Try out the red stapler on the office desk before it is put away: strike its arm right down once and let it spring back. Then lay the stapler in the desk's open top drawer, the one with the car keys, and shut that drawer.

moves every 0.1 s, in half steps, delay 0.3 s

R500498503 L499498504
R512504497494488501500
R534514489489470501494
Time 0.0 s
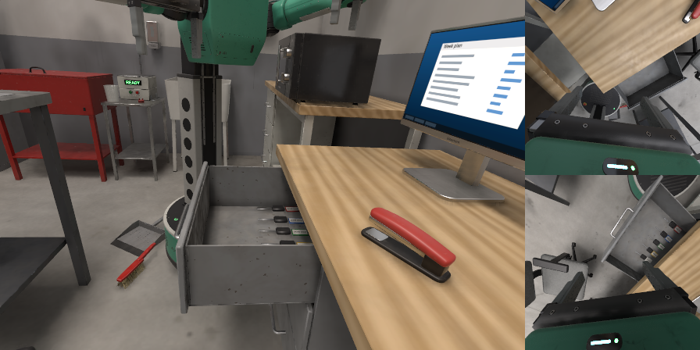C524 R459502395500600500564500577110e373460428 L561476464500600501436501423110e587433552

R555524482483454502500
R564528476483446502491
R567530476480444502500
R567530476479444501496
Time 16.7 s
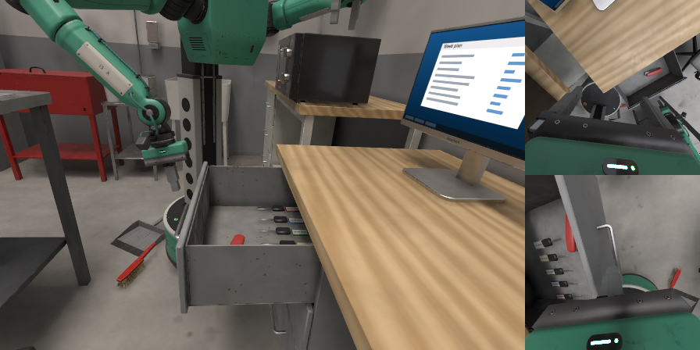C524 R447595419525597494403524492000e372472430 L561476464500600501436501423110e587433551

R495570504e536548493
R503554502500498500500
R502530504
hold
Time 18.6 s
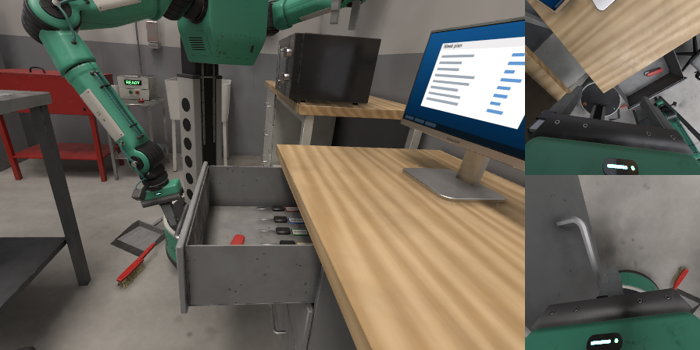C524 R449618420527596503404527491000e383488428 L561476464500600501436501423110e587433552

R611498513501500483500
R614498513501500483500
R617498515502500481500
R617498515502500481500
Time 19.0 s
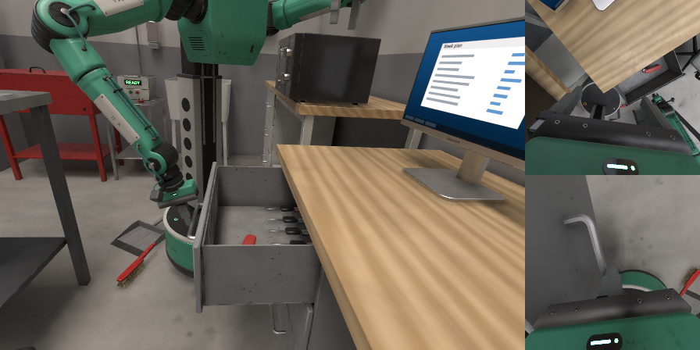C524 R463618421533594503406534491000e389494427 L561476464500600501436501423110e587433552

R616498514502500481500
R616498514502500481500
R616498514502500481500
R613496514501500483500
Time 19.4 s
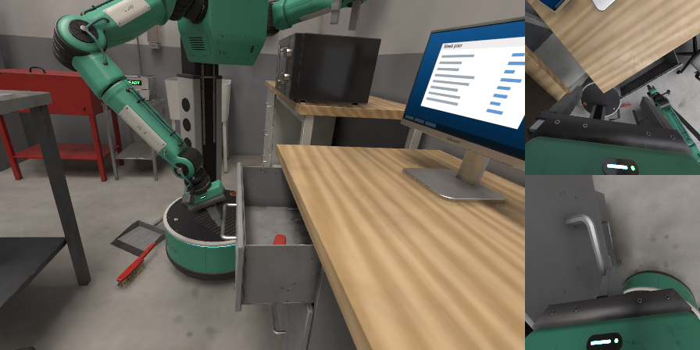C524 R486619423545589504411545492000e399503427 L561476464500600501436501423110e587433552

R596496514501500486500
R580496511501500488500
R561496509
R549496508
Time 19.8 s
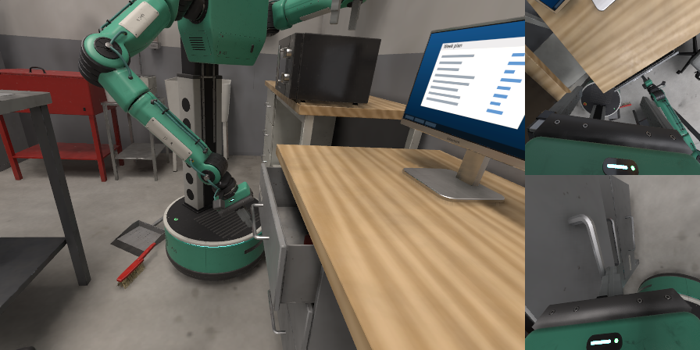C524 R509619425555583505417555492000e412510429 L561476464500600501436501423110e587433552

R535496507
R525494507
R516496505
R515496504
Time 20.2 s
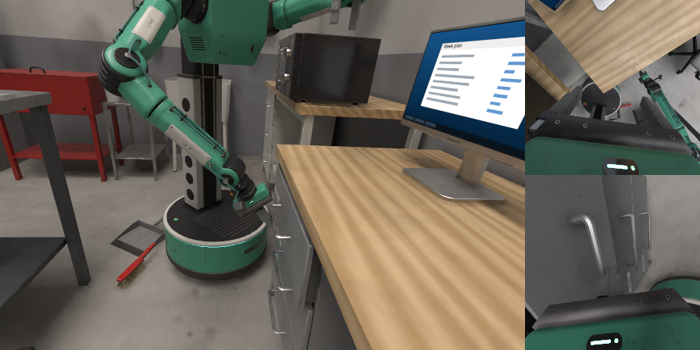C524 R521619426558581506419558492000e420514430 L561476464500600501436501423110e587433551

R509498505
R503498502
hold
hold
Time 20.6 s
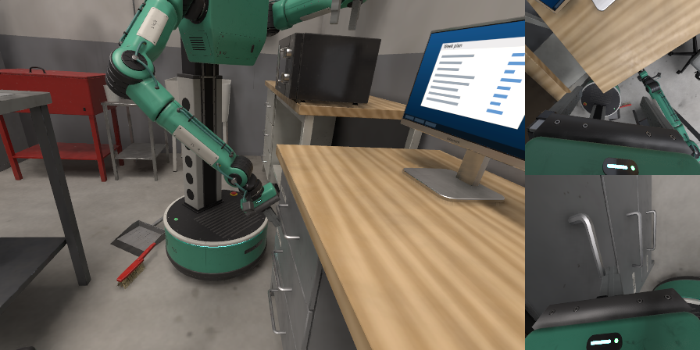C524 R525619427558581506419558493000e422514430 L561476464500600501436501423110e587433551

R472494501
R441492497498500499516
R416488493
R410482496500500500540
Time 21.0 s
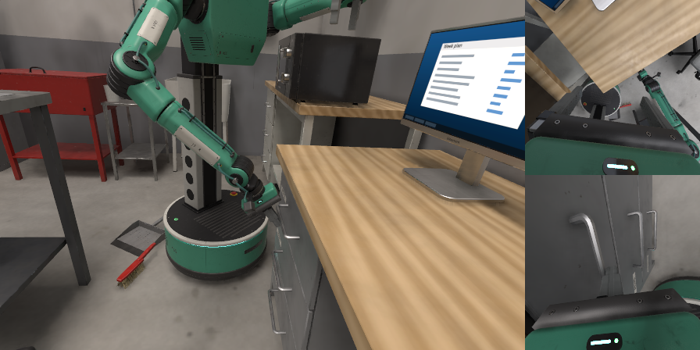C524 R522618426558581506419558492000e421514430 L561476464500600501436501423110e587433551

R402474495500500500540
R402468495500500500540
R417472496500500500534
R440478499
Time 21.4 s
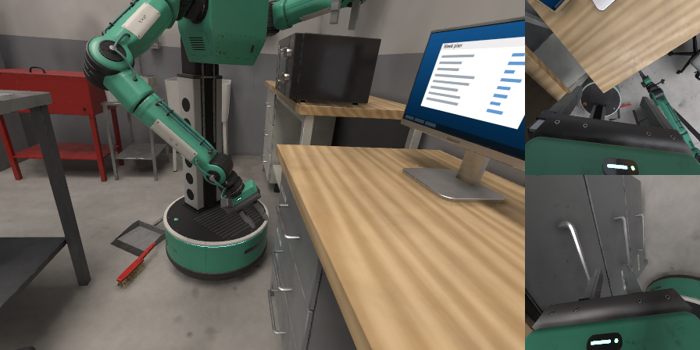C524 R505615425559581505419559492056e406507428 L561476464500600501436501423110e587433551

R470486502
hold
hold
hold
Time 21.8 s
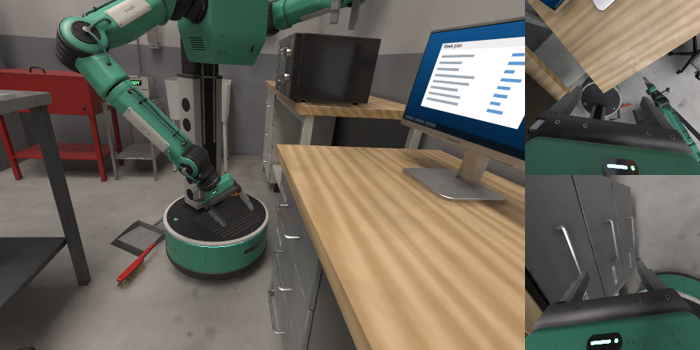C524 R492611424559581505420559492090e396499427 L561476464500600501436501423110e587433552

R500498503
hold
hold
hold
hold
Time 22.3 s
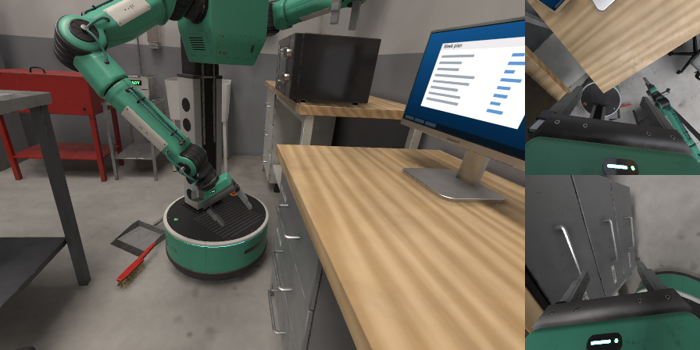C524 R492611424559581506419559492090e396499427 L561476464500600501436501423110e587433551

hold
hold
hold
hold
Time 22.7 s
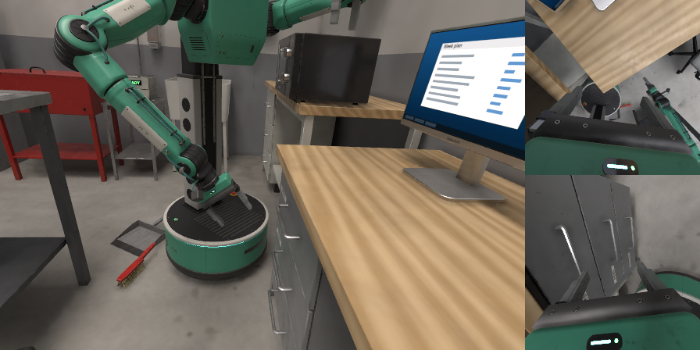C524 R492611424559581506419559492090e396499427 L561476464500600501436501423110e587433551

hold
hold
hold
hold
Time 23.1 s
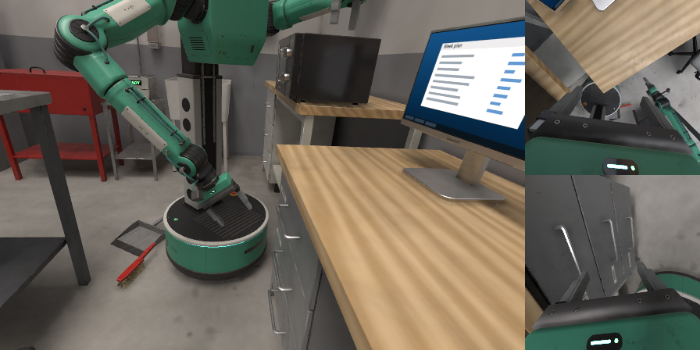C524 R492611424559581506419559492090e396499427 L561476464500600501436501423110e587433551

done
